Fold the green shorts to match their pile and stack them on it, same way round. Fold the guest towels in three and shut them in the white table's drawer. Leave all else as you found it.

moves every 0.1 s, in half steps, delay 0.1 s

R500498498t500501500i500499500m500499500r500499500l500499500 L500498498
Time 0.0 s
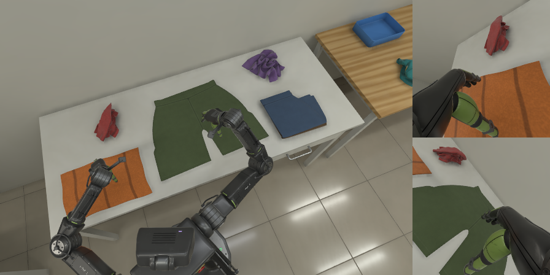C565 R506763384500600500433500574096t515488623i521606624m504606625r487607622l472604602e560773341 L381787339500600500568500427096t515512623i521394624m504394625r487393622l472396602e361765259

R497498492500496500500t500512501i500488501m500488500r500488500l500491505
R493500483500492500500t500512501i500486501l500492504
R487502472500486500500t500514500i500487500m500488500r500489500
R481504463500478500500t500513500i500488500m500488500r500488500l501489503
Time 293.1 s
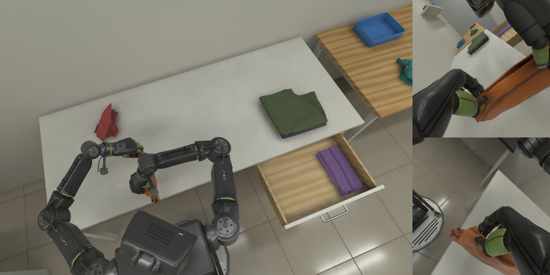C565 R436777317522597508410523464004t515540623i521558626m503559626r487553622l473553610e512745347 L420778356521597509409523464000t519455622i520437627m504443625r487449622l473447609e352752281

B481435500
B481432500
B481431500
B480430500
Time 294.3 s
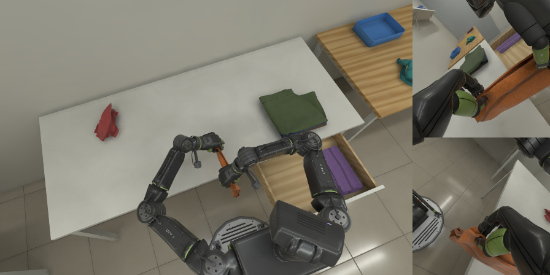C565 R531777322521597508410523464004t515540623i521558626m503559626r487553622l473553610e606745352 L515778362521597509409523465000t519455622i520437627m504443625r487449622l473447609e446752286

B480428500
B480429500
B480431500
B481432500
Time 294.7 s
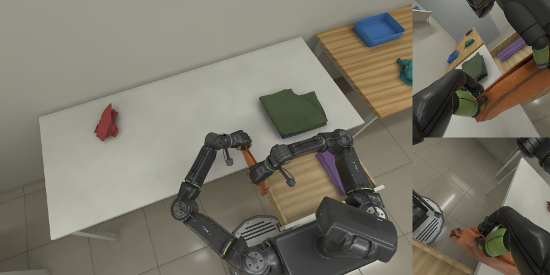C565 R563777324521597508410523464004t515540623i521558626m503559626r487553622l473553610e638745354 L547778364521597509409523464000t519455622i520437627m504443625r487449622l473447609e478752288

B481434500
B482435500
B483438500
B483441500
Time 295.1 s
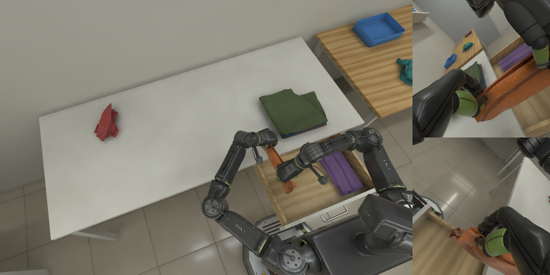C565 R592777326521597508410523464004t515540623i521558626m503559626r487553622l473553610e668745356 L576777365521597509409523465000t519454622i520437627m504443625r487449622l473447609e508752290

B484444500
B485446500
B486449500
B487452499
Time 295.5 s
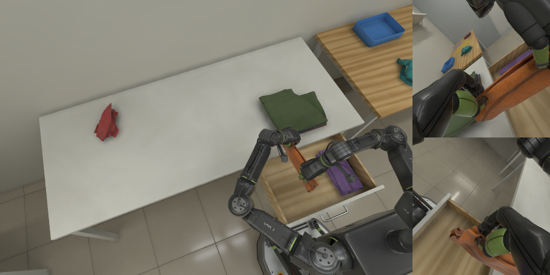C565 R617777327521597508410523464004t515540623i521558626m503559626r487553622l473553610e693745357 L601778367521597509409523465000t519454622i520437627m504443625r487449622l473447609e533752291

B488456499
B488460500
B489463501
B491467500
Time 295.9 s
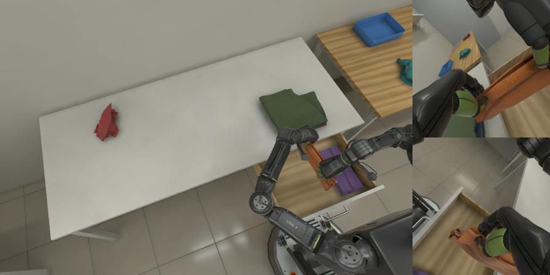C565 R636777329521597508409523464004t515540623i521558626m503559626r487553622l473553610e713745359 L620778368521597508409523465000t519454622i520437627m504443625r487449622l473447609e553752293

B492471500
B493476500
B494480500
B496484500
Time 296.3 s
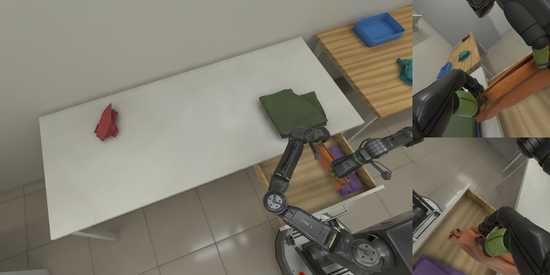C565 R649777329521597508409523464004t515540623i521558626m503559626r487553622l473553610e726745359 L633778369521597509409523465000t519454622i520437627m504443625r487449622l473447609e566752293

B497488500
B498492500
hold
hold
